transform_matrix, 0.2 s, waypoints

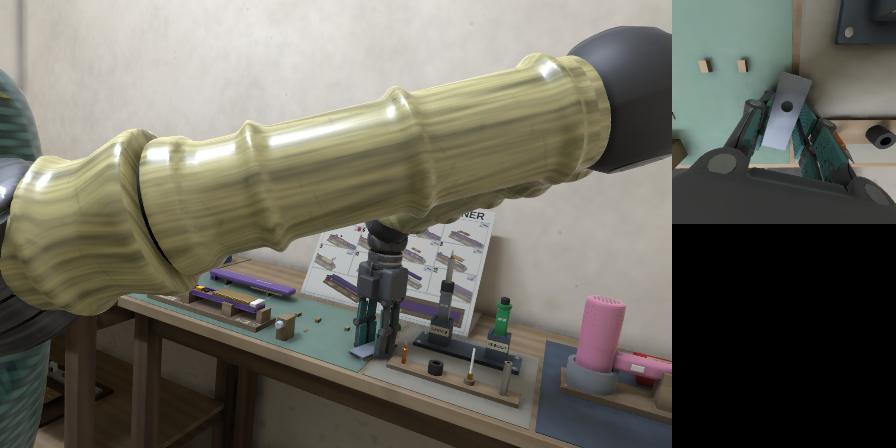R 651 -302 23, -1 -1 -100, -21 -98 1, 34. Base. Camera -101 -634 368, 85 50 -16, 52 -85 10
matrix: 0.977 -0.213 -0.011 0.651 -0.214 -0.977 -0.008 -0.302 -0.009 0.010 -1.000 0.023; gripper: 0.034
base: 0.000 0.000 0.000

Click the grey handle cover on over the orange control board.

matrix: 0.976 -0.219 -0.009 0.651 -0.219 -0.976 -0.011 -0.301 -0.006 0.012 -1.000 0.036; gripper: 0.024
base: 0.000 0.000 -0.001
